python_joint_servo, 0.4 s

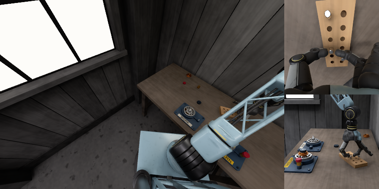R joints 52 46 -10 95 10 40 -44, 431 -608 900, -1 0 -100, 93 -38 -1, 19, tips 0 -22 158, 30 125 157, 0 20 160, -30 123 158. Torso joints 548. Base. Camera 13 209 1689, 58 5 -81, 9 -100 0
arm.servo_j([0.901, 0.804, -0.170, 1.658, 0.183, 0.698, -0.775])
arm.gripper.move(0.019)
arm.move_thumb(0.000, -0.022, 0.158)
arm.move_index(0.030, 0.125, 0.157)
arm.move_middle(0.000, 0.020, 0.160)
arm.move_ring(-0.030, 0.123, 0.158)
torso.move(0.548)
base.move(0.000, 0.000, 0.000)

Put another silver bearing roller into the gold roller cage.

arm.servo_j([0.903, 0.807, -0.169, 1.660, 0.183, 0.690, -0.777])
arm.gripper.move(0.014)
arm.move_thumb(0.000, -0.019, 0.158)
arm.move_middle(0.000, 0.016, 0.160)
arm.move_ring(-0.030, 0.126, 0.156)
